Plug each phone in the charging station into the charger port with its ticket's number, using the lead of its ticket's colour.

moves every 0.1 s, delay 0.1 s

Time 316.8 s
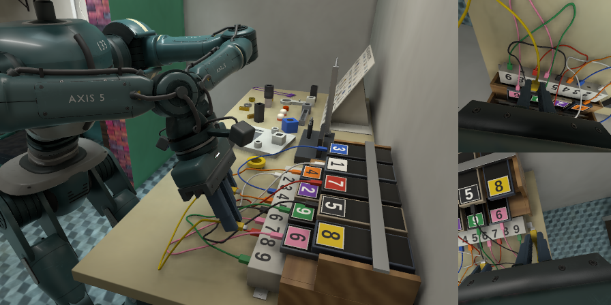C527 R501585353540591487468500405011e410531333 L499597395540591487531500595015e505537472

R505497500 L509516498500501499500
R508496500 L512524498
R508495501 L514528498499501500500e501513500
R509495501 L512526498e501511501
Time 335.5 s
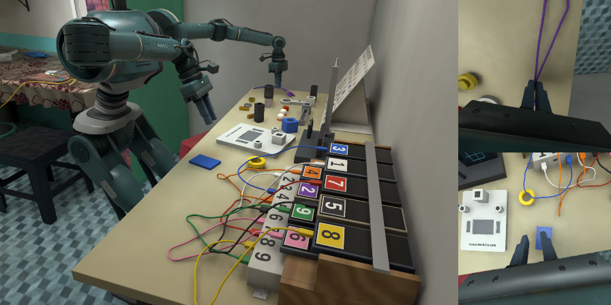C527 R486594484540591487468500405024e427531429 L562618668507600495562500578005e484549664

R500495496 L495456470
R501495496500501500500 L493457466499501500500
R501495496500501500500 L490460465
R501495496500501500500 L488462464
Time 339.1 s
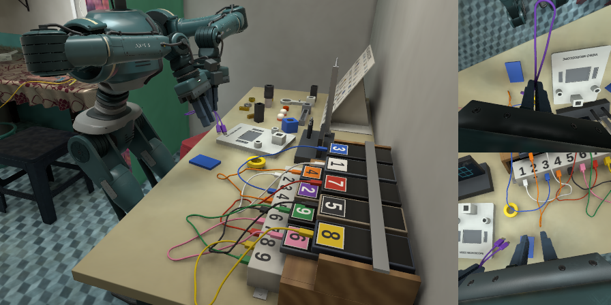C527 R486588465540591486467500405024e409534422 L485592504505600493581500559005e504532580

hold
B500499500
B500495500
B500491500
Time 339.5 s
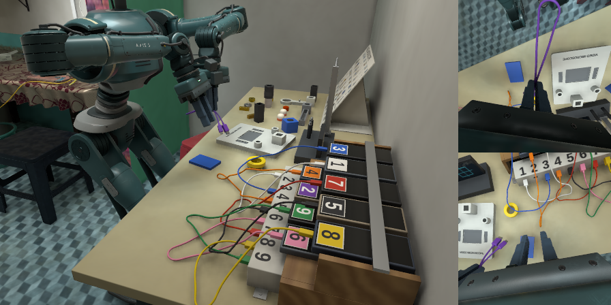C527 R486588465540591486467500405024e409534422 L485592504505600493581500559005e504532580

B500486500
B500481500
R500500500 B500477501
B500473501
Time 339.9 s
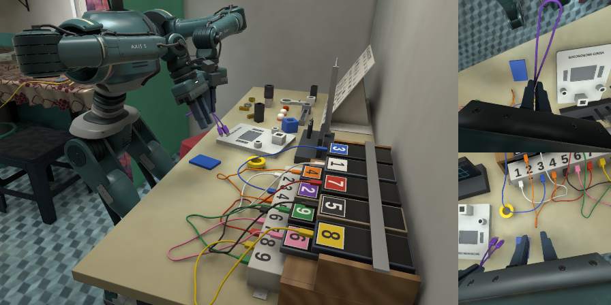C527 R484588460540591486467500405024e407534417 L483592499505600493581500559005e502532575

B500470501
B500468500
B500466500
B500464501
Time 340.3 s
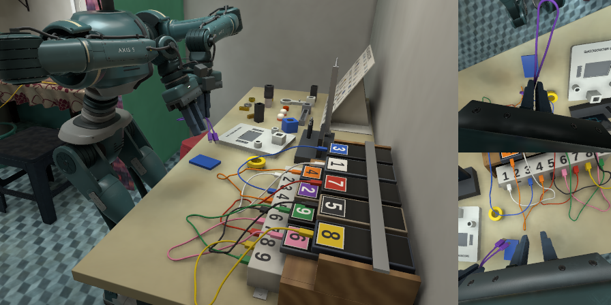C527 R480588448540591486468500405024e403534405 L479592487505600493580500559005e498532563

B500463501
B500463501
B500464500
B499465500
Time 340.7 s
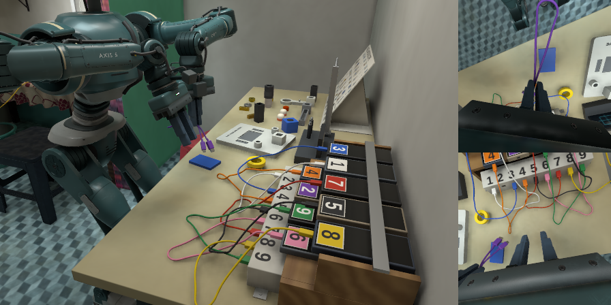C527 R475588433540591487468500405024e398534390 L474592472505600493580500560005e493532548

B499467501
B500469501
B500472500
B500475500
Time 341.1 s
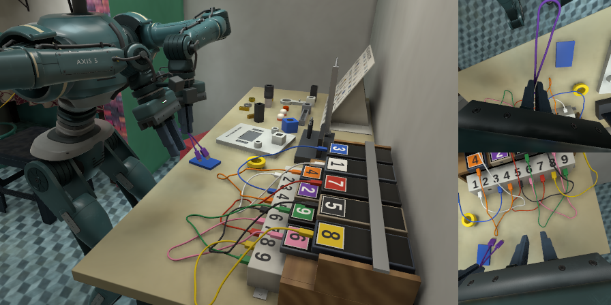C527 R470588421540591487468500405024e394534376 L470592459505600493580500560005e488532534

B500480501
B500484501
B500489500
B500493500
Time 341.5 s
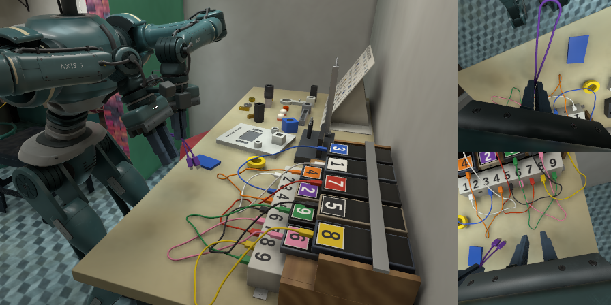C527 R467588411540591487468500405024e391534367 L466592449505600493580500560005e485532526

hold
hold
hold
L500511500
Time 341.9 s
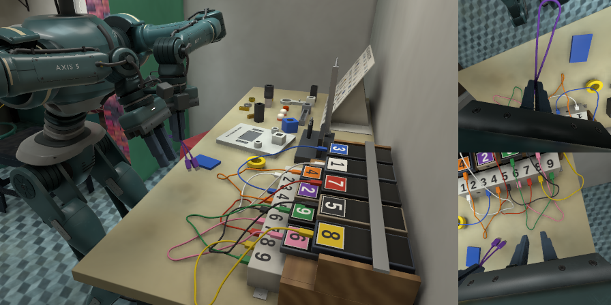C527 R467588409540591487468500405024e391534365 L466592448505600493580500560005e484532524

L501523500
L502534500
L502541499
L502544498
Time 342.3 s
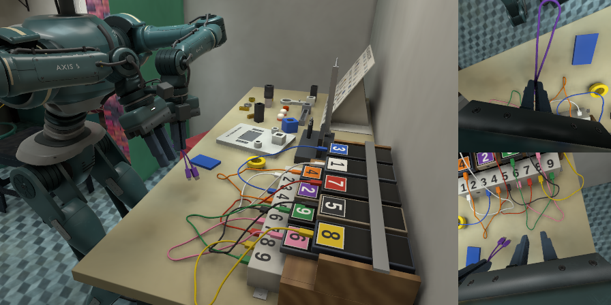C527 R467588409540591487468500405024e391534365 L466599448505600493580500560005e485536524

L503543497e499521493
L503536496e498516493
L503527496
L502521497
